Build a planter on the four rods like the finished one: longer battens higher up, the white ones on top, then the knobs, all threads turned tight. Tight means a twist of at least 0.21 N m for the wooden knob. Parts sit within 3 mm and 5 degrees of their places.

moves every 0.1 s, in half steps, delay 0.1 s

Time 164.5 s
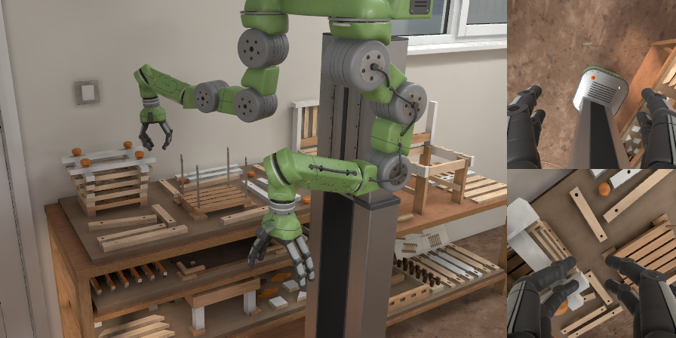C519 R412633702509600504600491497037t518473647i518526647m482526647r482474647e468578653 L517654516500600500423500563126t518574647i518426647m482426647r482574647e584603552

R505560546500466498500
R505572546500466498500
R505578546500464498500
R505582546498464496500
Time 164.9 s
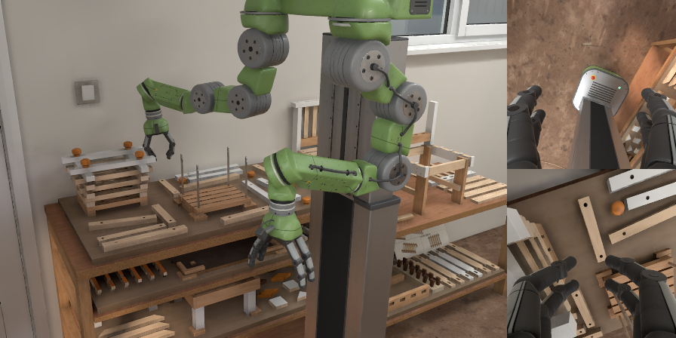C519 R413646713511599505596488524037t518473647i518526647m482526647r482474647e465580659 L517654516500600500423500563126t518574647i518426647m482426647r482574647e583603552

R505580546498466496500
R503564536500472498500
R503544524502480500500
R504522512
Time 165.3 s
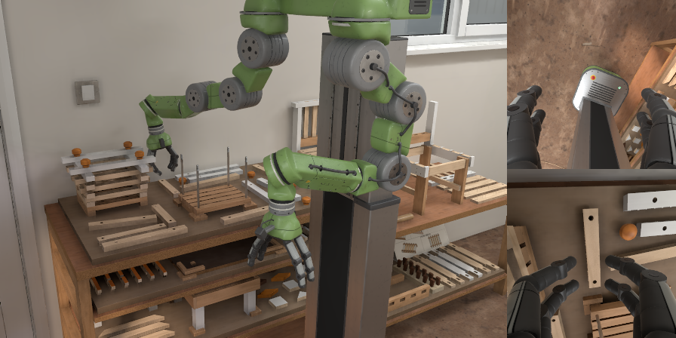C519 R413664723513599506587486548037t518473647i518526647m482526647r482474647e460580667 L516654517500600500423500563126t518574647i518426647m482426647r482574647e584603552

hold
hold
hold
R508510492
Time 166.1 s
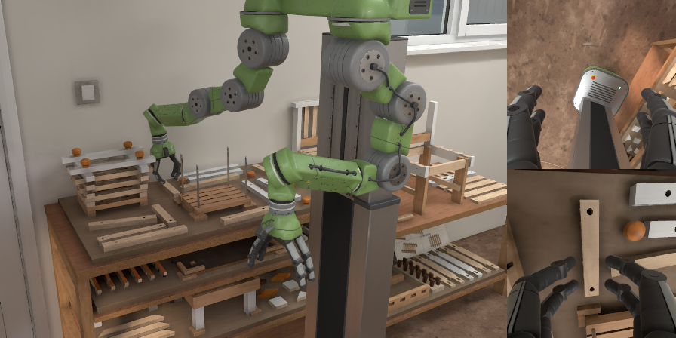C519 R416671721512599507586486550037t518473647i518526647m482526647r482474647e462585666 L517654516500600500423500563126t518574647i518426647m482426647r482574647e584603552

R514538490
R506530496
R502522498
R500510500
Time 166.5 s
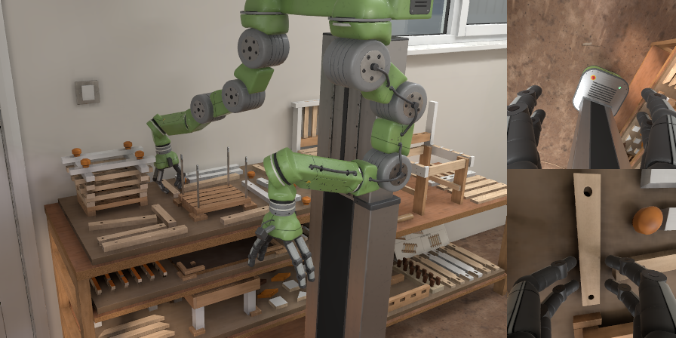C519 R420680718513599507586486550037t518473647i518526647m482526647r482474647e464589665 L517654516500600500423500563126t518574647i518426647m482426647r482574647e584603552

hold
R502498498
hold
Rt500502500i500497500m500497500r500503500
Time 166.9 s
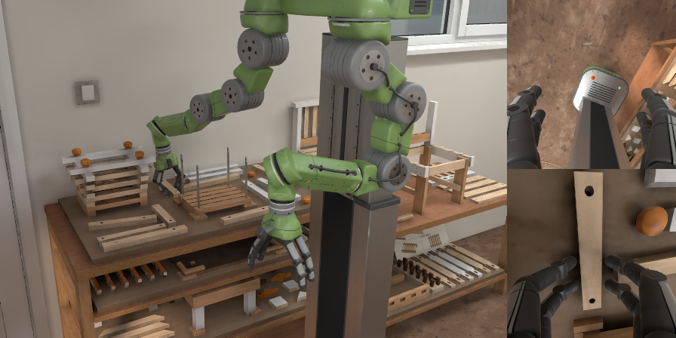C519 R420682719512599507586486550037t518473646i518526647m482526647r482474647e463589665 L517654516500600500423500563126t518574647i518426647m482426647r482574647e583603552

Rt500505500i500495500m500495500r500505500
Ri500495500m500495500r500505500
Rt500505500i500494500m500494500r500505500
Rt500505500i500494500m500494500r500505500
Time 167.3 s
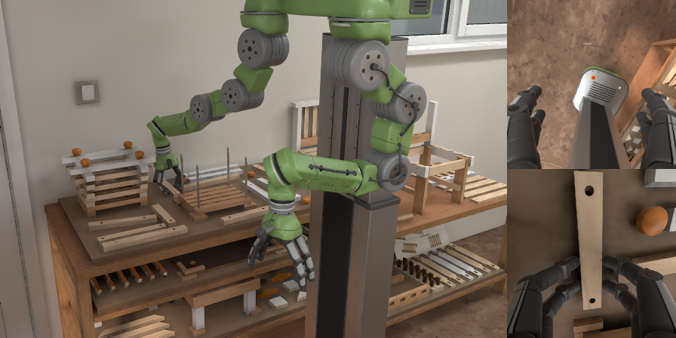C519 R420682719512599507586486550029t518477646i518522647m482522647r482478647e463589665 L517654516500600500423500563126t518574647i518426647m482426647r482574647e584603552

Rt500505500i500498500m500498500r500501500
Rt500503499i500495498m500495498r500505498
Rt500506498i500490496m500490496r500511496
R502496498t500508496i500484494m500485494r500515494
R502474498i500486495m500486495r500514495
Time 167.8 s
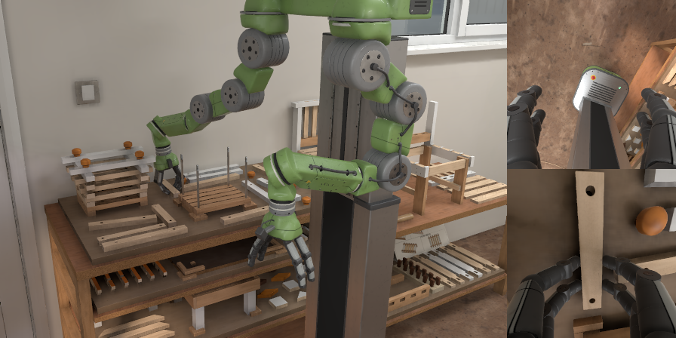C519 R420682719512599507586486550025t518480647i518520647m482520647r482479647e463589665 L517654516500600500423500563126t518574647i518426647m482426647r482574647e584603552

R502448498m500487496
R502422492i500488496
R504402486
R501390482498500500500
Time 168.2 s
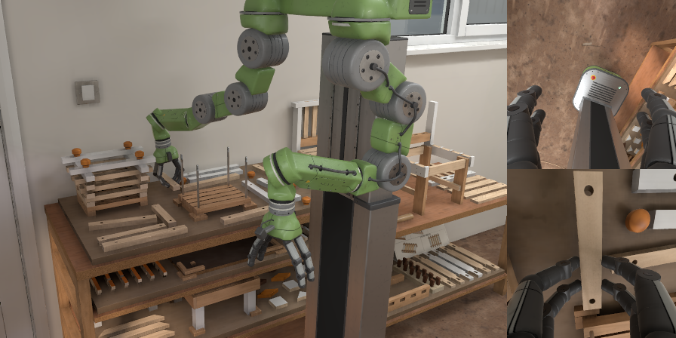C519 R420672718512599507586486550024t518480646i518519646m482519646r482480646e466589662 L517654516500600500423500563126t518574647i518426647m482426647r482574647e584603552

R501390476498500500500
R503396468
R503400456498500500500
R500408442
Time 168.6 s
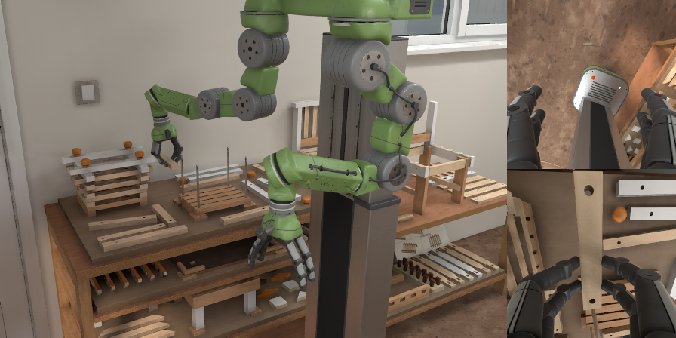C519 R420649713511599507586487550024t518480646i518519646m482519646r482480646e470583657 L517654516500600500423500563126t518574647i518426647m482426647r482574647e584603552

R502420430498500500500
R504440436
R502458452498500500500
R501478474
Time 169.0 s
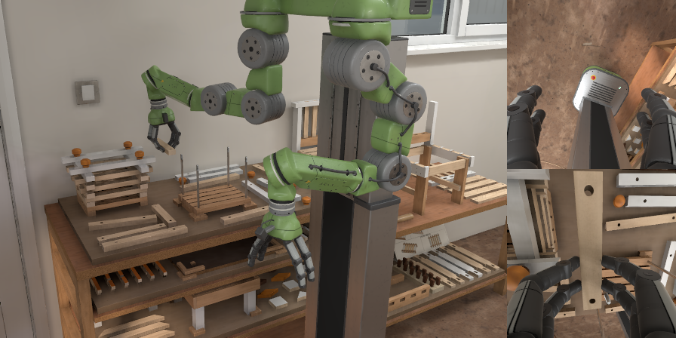C519 R420632700510599507586488550024t518480646i518519646m482519646r482480646e475578649 L517654516500600500423500563126t518574647i518426647m482426647r482574647e584603552

hold
hold
R500498500498500500500
R502498498
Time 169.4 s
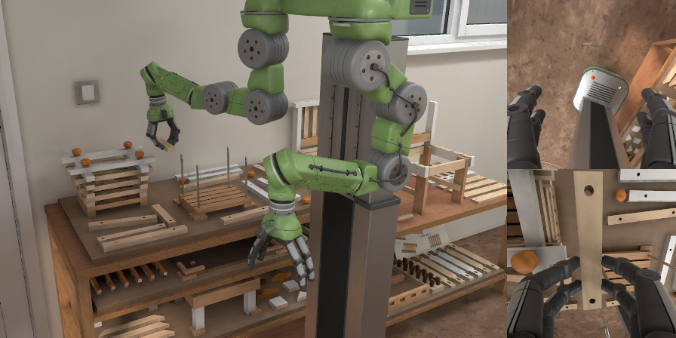C519 R420630697510599506586488550024t518480646i518519646m482519646r482480646e475577647 L517654516500600500423500563126t518574647i518426647m482426647r482574647e584603552

B499501500
B495508500
B488520500
B480533499
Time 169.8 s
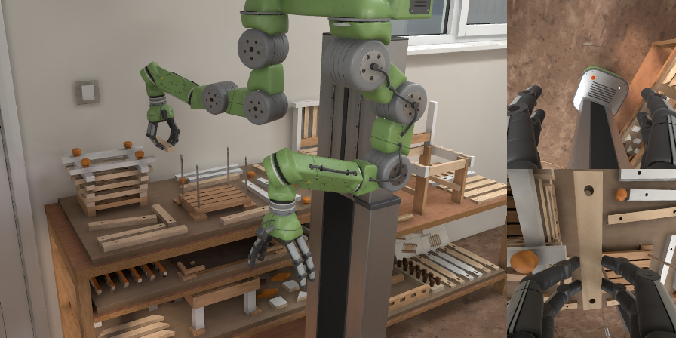C519 R420630697510599506586489551024t518480646i518519646m482519646r482480646e476577647 L517654516500600500423500563126t518574647i518426647m482426647r482574647e585603552

B473542499
B471545499
B473543500
B478536500
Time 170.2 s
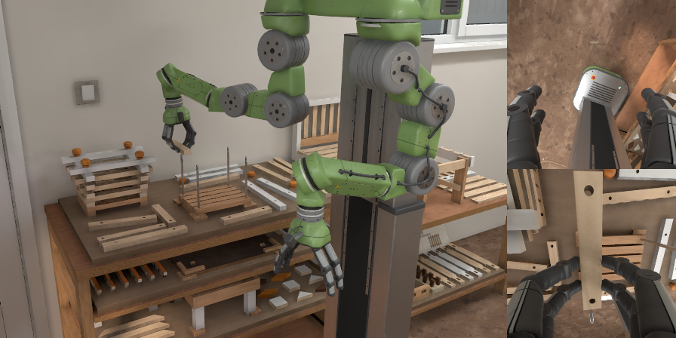C519 R439629687510599506586489550024t518480646i518519646m482519646r482480646e494577637 L535654507500600500423500564126t518574647i518426647m482426647r482574647e602603544

B485524500
B494509500
R484512509
hold
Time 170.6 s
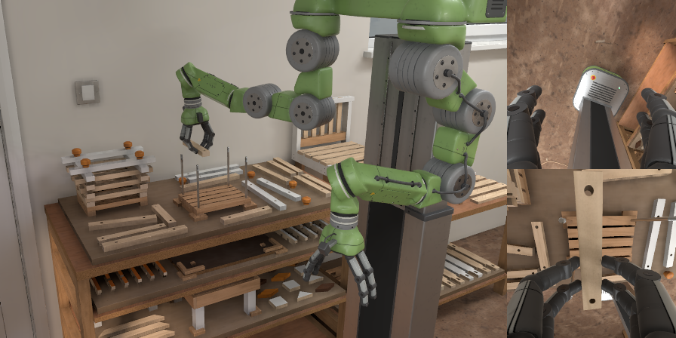C519 R452628680509599506586489550024t518480646i518519646m482519646r482480646e505577632 L548654500499600500423499564126t518574647i518426647m482426647r482574647e614603536

hold
hold
hold
hold
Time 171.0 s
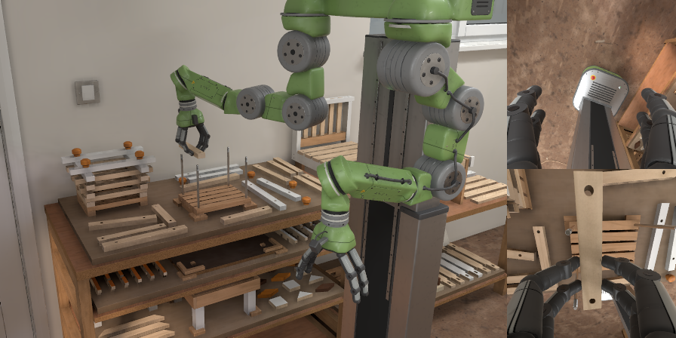C519 R448631683510599505586488550024t518480646i518519646m482519646r482480646e505577632 L545654502501600500423501564126t518574647i518426647m482426647r482574647e613603537

hold
hold
hold
R496502488
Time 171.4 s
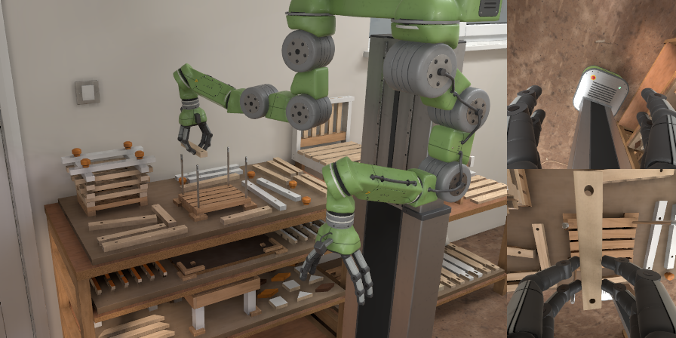C519 R450629681510599506586489550024t518480646i518519646m482519646r482480646e505577632 L547654501500600500423500564126t518574647i518426647m482426647r482574647e613603537

R497502474
R499500462
R499500458500502502500
R497502460
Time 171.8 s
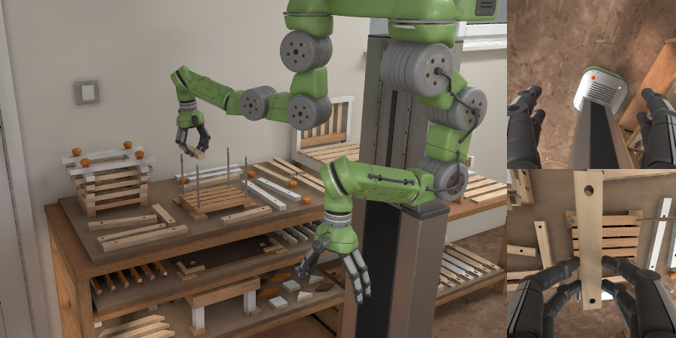C519 R449630677510599506586489550024t518480646i518519646m482519646r482480646e506578630 L546654501500600500423500564126t518574647i518426647m482426647r482574647e613603537

R495504468500500502500
R495504476
R498504486
R500508494
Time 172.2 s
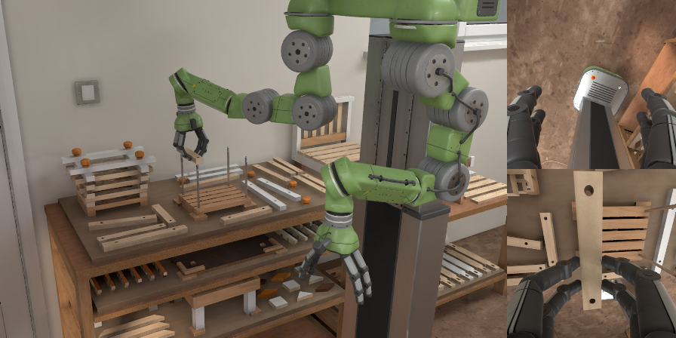C519 R448631670509599506586490550024t518480646i518519646m482519646r482480646e507580626 L546654501500600500423500564126t518574647i518426647m482426647r482574647e613603537

R502512496
R504512498
R504510500
R502512500
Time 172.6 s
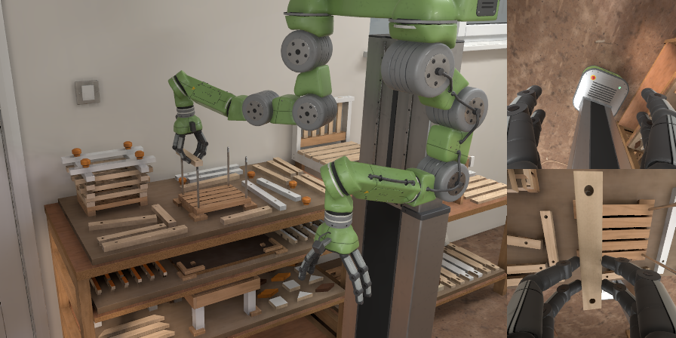C519 R447634669509599506586490550024t518480646i518519646m482519646r482480646e507581626 L546654501500600500423500564126t518574647i518426647m482426647r482574647e613603537

R502512498
hold
R502500498
hold
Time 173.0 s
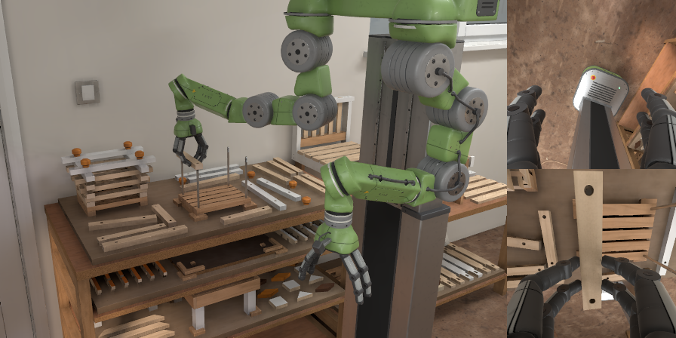C519 R447636669509599506586490550024t518480646i518519646m482519646r482480646e508582626 L546654501500600500423500564126t518574647i518426647m482426647r482574647e613603537

hold
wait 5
R504512498
R504528498
R502538498
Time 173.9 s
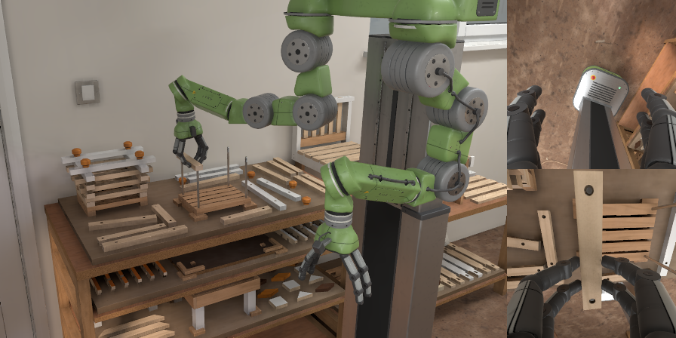C519 R448638669509599506586490550024t518480646i518519646m482519646r482480646e508583626 L546654501500600500423500564126t518574647i518426647m482426647r482574647e613603537

R502538498
R502538498
R502540498
R502540498
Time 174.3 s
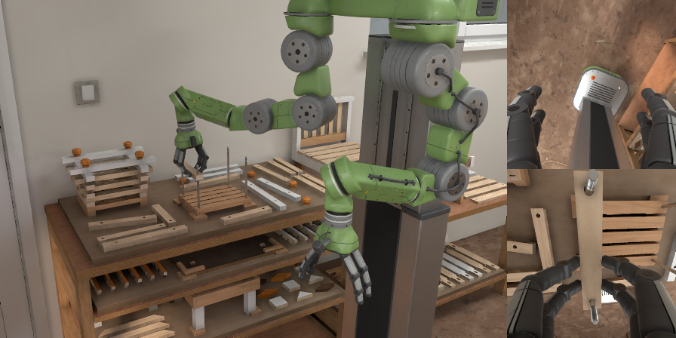C519 R448646669509599506586489550024t518480646i518519646m482519646r482480646e508587626 L546654501500600500423500564126t518574647i518426647m482426647r482574647e613603537

R502538498
R502538498
R502538498
R504538498
